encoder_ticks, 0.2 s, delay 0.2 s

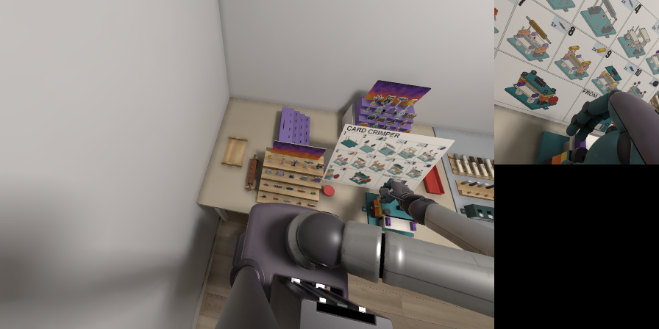R joints 99 60 39 113 0 -5 -65, 323 -358 115, 0 0 -100, 95 -30 0, 28, tips 13 24 125, 23 66 125, 7 67 126, -10 40 66, -22 39 60. Torso joints 867. Base. Camera 0 162 881, 42 8 -90, 19 -98 0
3179,2729,2493,3339,2047,1997,1311,28,13,24,125,23,66,125,7,67,126,-10,40,66,-22,39,60,867,0,0,2048

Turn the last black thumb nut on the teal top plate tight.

3235,2750,2504,3283,2011,2067,1295,25,15,27,125,23,67,125,6,68,125,-10,40,66,-21,39,60,867,0,0,2049
